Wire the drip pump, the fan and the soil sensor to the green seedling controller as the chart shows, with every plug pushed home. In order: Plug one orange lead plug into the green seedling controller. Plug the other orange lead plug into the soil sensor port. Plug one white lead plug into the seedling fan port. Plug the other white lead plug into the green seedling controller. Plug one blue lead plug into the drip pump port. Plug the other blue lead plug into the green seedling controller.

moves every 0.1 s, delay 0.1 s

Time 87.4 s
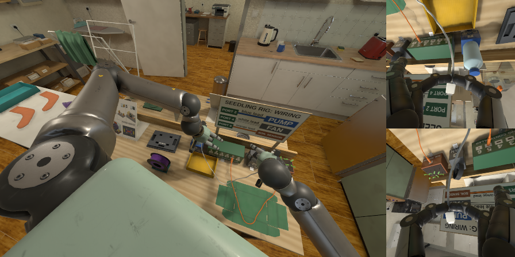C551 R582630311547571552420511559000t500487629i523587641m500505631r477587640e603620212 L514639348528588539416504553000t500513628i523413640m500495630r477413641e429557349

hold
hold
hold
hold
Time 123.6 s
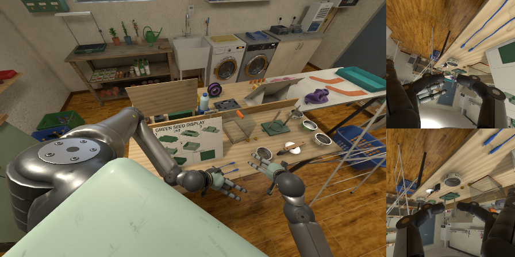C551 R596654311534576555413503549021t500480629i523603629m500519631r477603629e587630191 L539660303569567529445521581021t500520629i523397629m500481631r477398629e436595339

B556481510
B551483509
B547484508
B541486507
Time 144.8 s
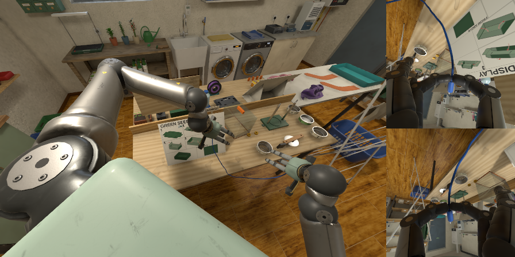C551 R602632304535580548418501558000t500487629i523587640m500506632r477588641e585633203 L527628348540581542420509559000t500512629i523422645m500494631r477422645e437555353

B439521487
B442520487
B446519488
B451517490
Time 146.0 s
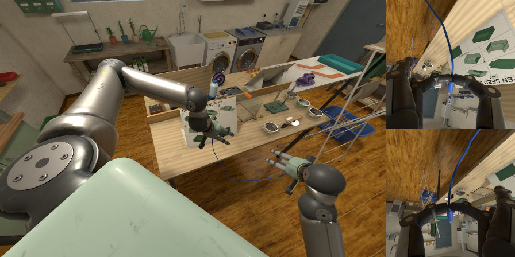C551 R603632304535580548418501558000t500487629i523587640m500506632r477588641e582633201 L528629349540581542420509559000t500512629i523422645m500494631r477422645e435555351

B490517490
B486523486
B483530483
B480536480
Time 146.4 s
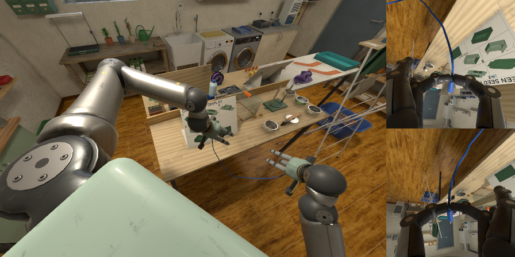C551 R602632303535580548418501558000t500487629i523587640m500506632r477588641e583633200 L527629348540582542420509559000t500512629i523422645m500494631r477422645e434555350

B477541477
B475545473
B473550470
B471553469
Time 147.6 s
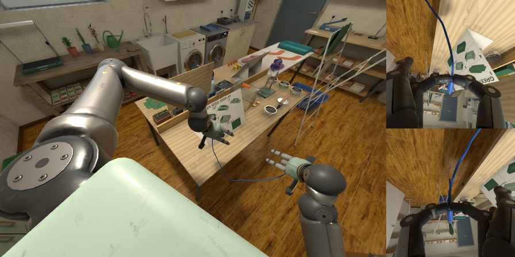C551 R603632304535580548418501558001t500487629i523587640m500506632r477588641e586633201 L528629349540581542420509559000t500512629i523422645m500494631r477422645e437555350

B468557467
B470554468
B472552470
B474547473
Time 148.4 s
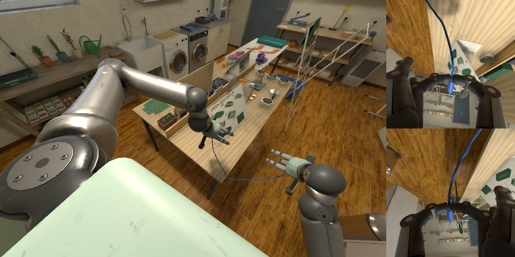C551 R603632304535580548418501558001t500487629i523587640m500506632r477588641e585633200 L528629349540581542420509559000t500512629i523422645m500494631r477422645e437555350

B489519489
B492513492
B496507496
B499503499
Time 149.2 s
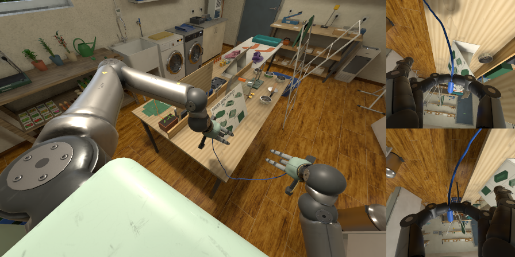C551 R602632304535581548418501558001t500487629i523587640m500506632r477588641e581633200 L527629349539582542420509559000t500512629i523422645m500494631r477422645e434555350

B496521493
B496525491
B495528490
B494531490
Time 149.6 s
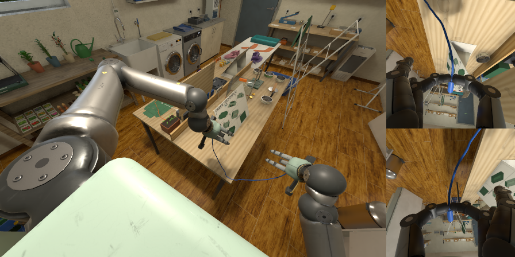C551 R602632304535580548418501558001t500487629i523587640m500506632r477588641e583633200 L527629349540581542420509559000t500512629i523422645m500494631r477422645e436555350

B494535488
B493539487
B492542486
B492546484
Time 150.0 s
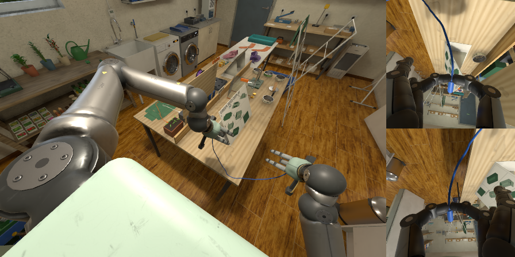C551 R602632304535580548418501558001t500487629i523587640m500506632r477588641e584633199 L527629348540582542420509559000t500512629i523422645m500494631r477422645e436555349

B492548483
B491552483
B490554482
B490557480
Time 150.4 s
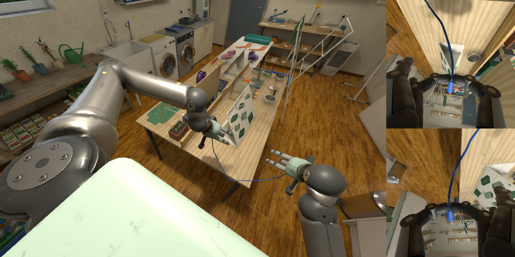C551 R602632304535580548418501558001t500487629i523587640m500506632r477588641e584633199 L527629349540582542420509559000t500512629i523422645m500494631r477422645e436555349

B489559480
B489562479
B489564478
B489565478
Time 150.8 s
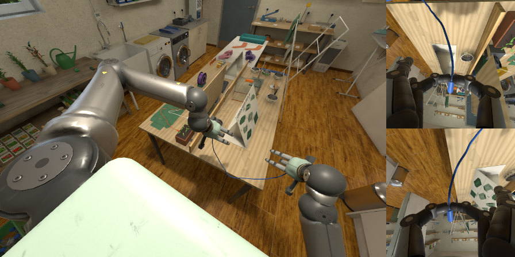C551 R602632304535580548418501558001t500487629i523587640m500506632r477588641e585633199 L527629349540581542420509559000t500512629i523422645m500494631r477422645e436555349

B488566478
B488568477
B488569476
B488571476
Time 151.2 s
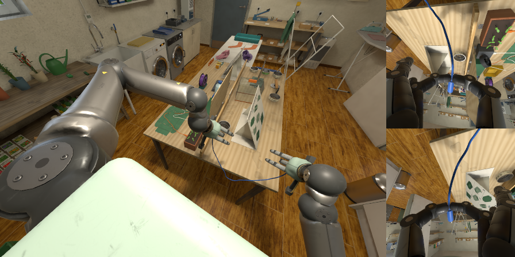C551 R603632304535580548418501558001t500487629i523587640m500506632r477588641e586633199 L528629349540581542420509559000t500512629i523422645m500494631r477422645e437555349

B488573475
B488572475
B488572476
B488572476
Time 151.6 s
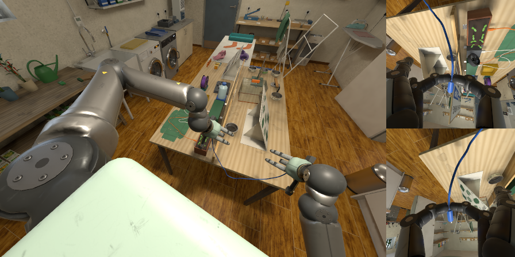C551 R603632304535580548418501558001t500487629i523587640m500506632r477588641e586633199 L528629349540581542420509559000t500512629i523422645m500494631r477422645e438555348

B488571476
B487570476
B487571476
B488570476
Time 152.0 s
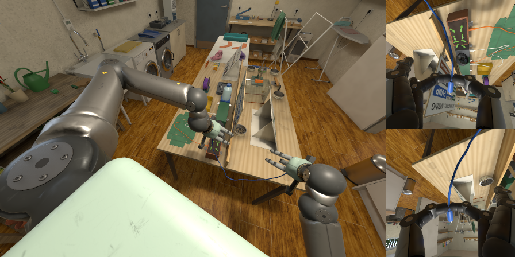C551 R603632304535580548418501558001t500487629i523587640m500506632r477588641e586633199 L527629349540582542420509559000t500512629i523422645m500494631r477422645e437555348

B489569476
B489567477
B489565478
B489564478
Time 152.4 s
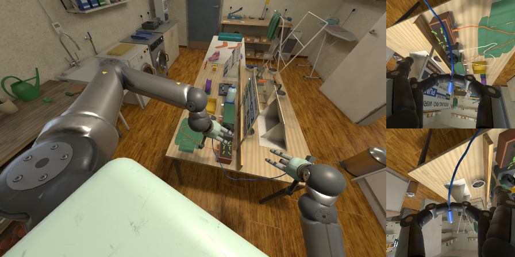C551 R603632304535580548418501558001t500487629i523587640m500506632r477588641e586633199 L528629349540581542420509559000t500512629i523422645m500494631r477422645e438555348

B489561479
B489559480
B490557481
B490555481
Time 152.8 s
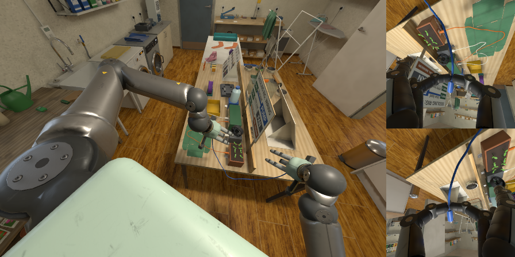C551 R603632304535580548418501558001t500487629i523587640m500506632r477588641e585633199 L528629348540581542420509559000t500512629i523422645m500494631r477422645e437555349

B491552482
B491549483
B492546485
B492543486
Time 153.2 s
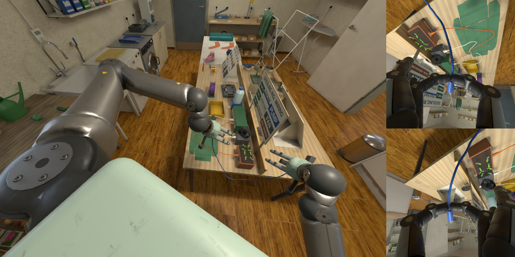C551 R603632304535580548418501558001t500487629i523587640m500506632r477588641e585633199 L528629348540581542420509559000t500512629i523422645m500494631r477422645e437555349

B493540486
B493535488
B494532489
B495528490
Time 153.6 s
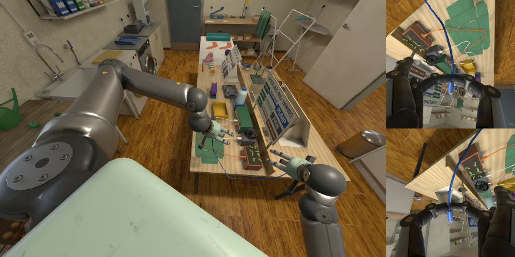C551 R603632304535580548418501558001t500487629i523587640m500506632r477588641e584633199 L528629348540581542420509559000t500512629i523422645m500494631r477422645e436555349

B496524492
B496521493
B497517494
B497513496
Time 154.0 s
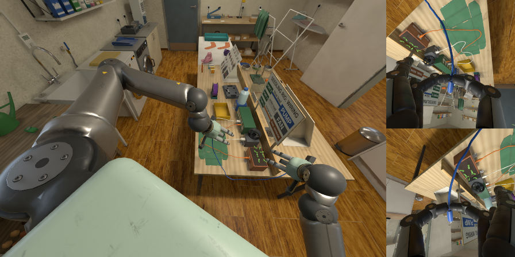C551 R603632304535580548418501558001t500487629i523587640m500506632r477588641e583633199 L528629348540582542420509559000t500512629i523422645m500494631r477422645e436555350

B498508497
B499504498
hold
hold
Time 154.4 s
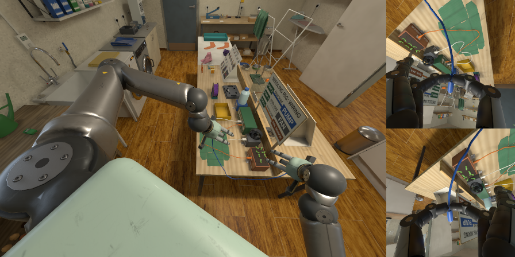C551 R603632303535580548418501558001t500487629i523587640m500506632r477588641e583633199 L528629348540581542420509559000t500512629i523422645m500494631r477422645e435555350

hold
hold
hold
hold
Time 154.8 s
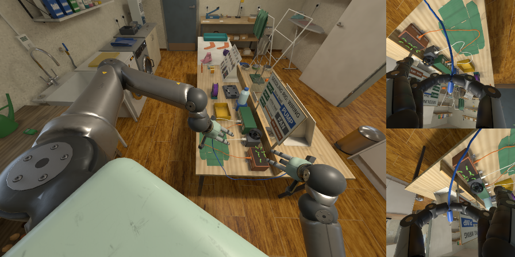C551 R602632304535580548418501558001t500487629i523587640m500506632r477588641e582633200 L527629348540582542420509559000t500512629i523422645m500494631r477422645e435555350

hold
hold
B500504497
B500510493
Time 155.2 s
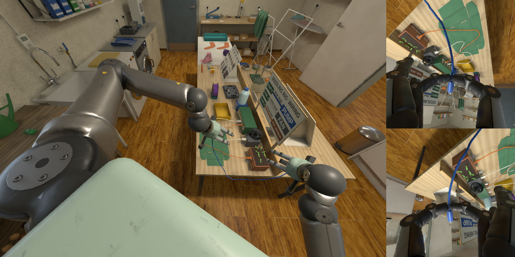C551 R602632304535580548418501558001t500487629i523587640m500506632r477588641e582633200 L527629348540581542420509559000t500512629i523422645m500494631r477422645e435555350

B500517488
B500524483
B500531478
B501537474
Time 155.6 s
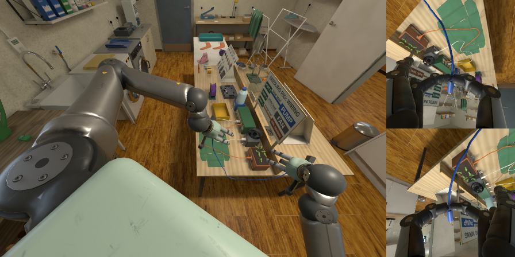C551 R602632304535580548418501558001t500487629i523587640m500506632r477588641e583633200 L527629349540582542420509559000t500512629i523422645m500494631r477422645e434555350

B501543469
B501548465
B501552462
B502556460
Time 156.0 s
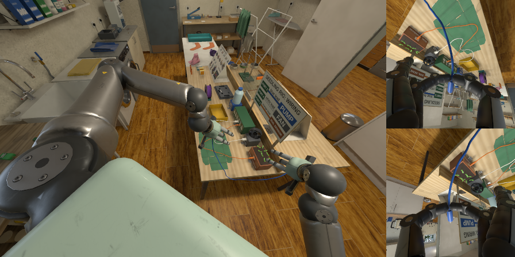C551 R602632304535580548418501558001t500487629i523587640m500506632r477588641e584633200 L527629349540582542420509559000t500512629i523422645m500494631r477422645e435555348

B502560457
B502564454
B502567452
B502568452
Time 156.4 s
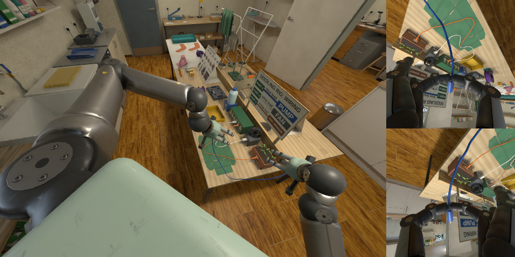C551 R603632304535580548418501558001t500487629i523587640m500506632r477588641e585633200 L528629349540581542420509559000t500512629i523422645m500494631r477422645e435555348

B503569450
B503568451
B503569451
B502567452
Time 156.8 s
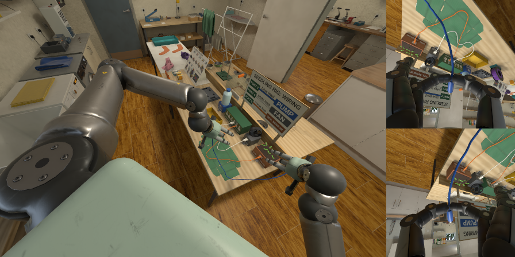C551 R603632304535580548418501558001t500487629i523587640m500506632r477588641e586633200 L528629349540581542420509559000t500512629i523422645m500494631r477422645e436555348

B502564454
B502562455
B502558458
B501554461
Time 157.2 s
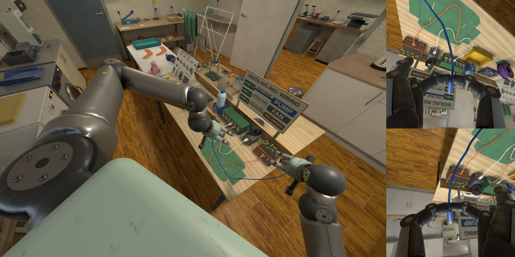C551 R603632304535580548418501558001t500487629i523587640m500506632r477588641e585633199 L528629349540581542420509559000t500512629i523422645m500494631r477422645e436555348

B501549465
B501544468
B501539472
B500533477
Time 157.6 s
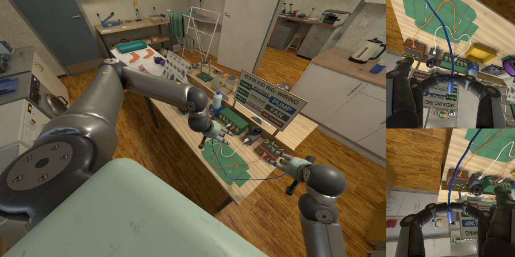C551 R603632304535580548418501558001t500487629i523587640m500506632r477588641e584633199 L528629348540581542420509559000t500512629i523422645m500494631r477422645e436555348

B500526482
B500520485
B500512491
B500506496
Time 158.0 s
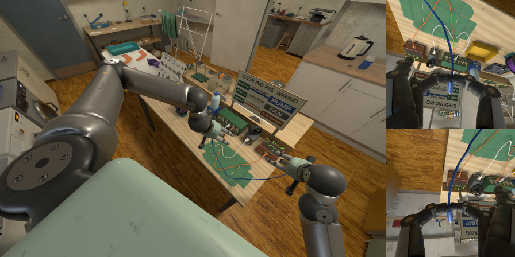C551 R603632303535580548418501558001t500487629i523587640m500506632r477588641e583633199 L528629348540581542420509559000t500512629i523422645m500494631r477422645e436555349

B502504498
B505508497
B508515494
B511522492
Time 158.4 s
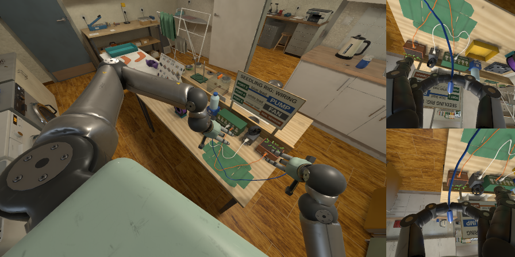C551 R602632304535580548418501558001t500487629i523587640m500506632r477588641e581633200 L527628349540581542420508559000t500512629i523422645m500494631r477422645e434555351

B516529490
B519536488
B522541485
B525545483
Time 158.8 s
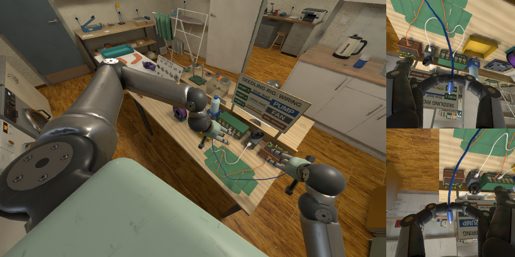C551 R603632304535580548418501558001t500487629i523587640m500506632r477588641e583633199 L527629349540581542420509559000t500512629i523422645m500494631r477422645e435555348

B527549482
B529554480
B531557479
B533561478
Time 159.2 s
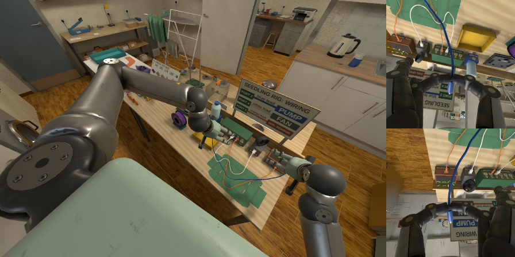C551 R603632304535580548418501558001t500487629i523587640m500506632r477588641e583633198 L527629349540582542420509559000t500512629i523422645m500494631r477422645e435555347

B534562478
B535562477
B534561478
B534562478
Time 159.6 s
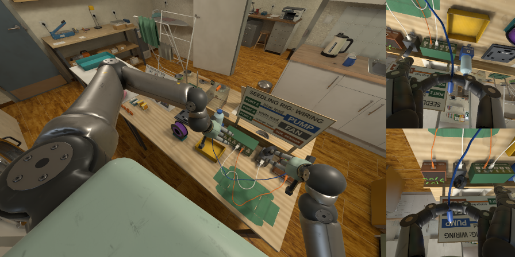C551 R603632304535580548418501558001t500487629i523587640m500506632r477588641e585633197 L528629348540582542420509559000t500512629i523422645m500494631r477422645e436555346

B533560478
B532557479
B530555480
B527551481
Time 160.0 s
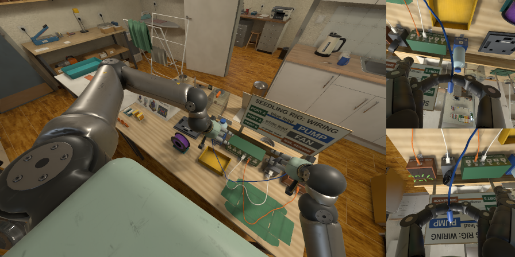C551 R603632303535580548418501558001t500487629i523587640m500506632r477588641e584633197 L528629348540581542420509559000t500512629i523422645m500494631r477422645e436555347

B525547483
B523542485
B520535487
B517530489
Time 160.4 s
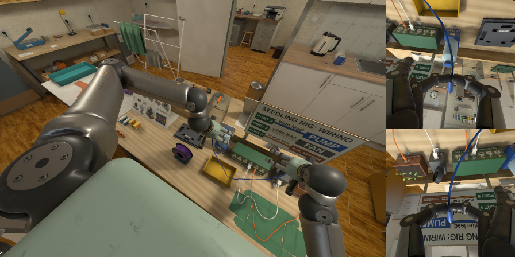C551 R603632303535580548418502558001t500487629i523587640m500506632r477588641e584633197 L528629348540582542420509559000t500512629i523422645m500494631r477422645e436555347

B513524491
B509518493
B505511496
hold
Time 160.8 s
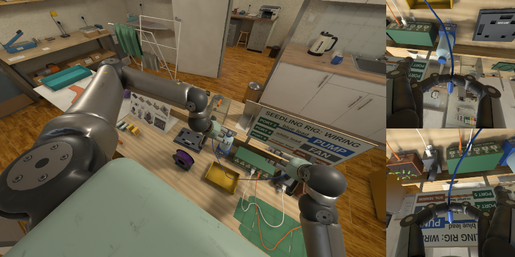C551 R603632303535581548418501558001t500487629i523587640m500506632r477588641e582633198 L528629348540582542420509559000t500512629i523422645m500494631r477422645e435554349

hold
hold
hold
hold
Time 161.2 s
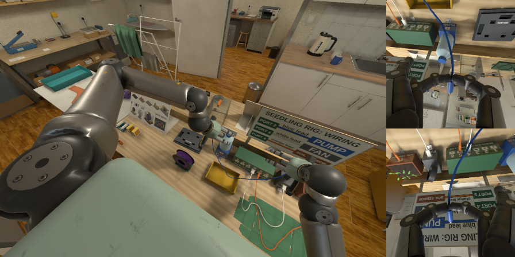C551 R602632304535580548418501558000t500487629i523587640m500506632r477588641e582633200 L527628348540581542420509559000t500512629i523422645m500494631r477422645e435555351

hold
hold
hold
hold
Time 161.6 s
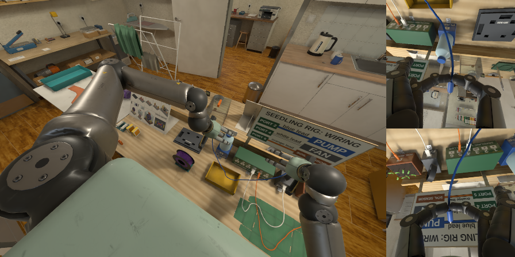C551 R603632304535580548418501558001t500487629i523587640m500506632r477588641e582633199 L528629348540582542420509559000t500512629i523422645m500494631r477422645e435555350

hold
hold
hold
hold
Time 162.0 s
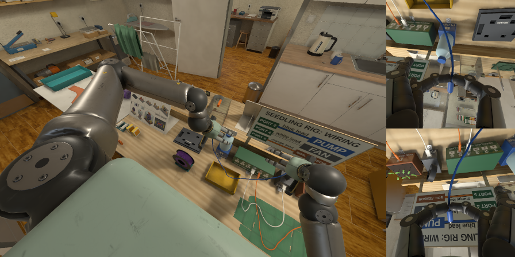C551 R603632304535580548418501558000t500487629i523587640m500506632r477588641e582633200 L527629348540581542420509559000t500512629i523422645m500494631r477422645e435555350

R496504500499500501500
R492511501498500503500
R487520504496499505500
R482529506493498506500
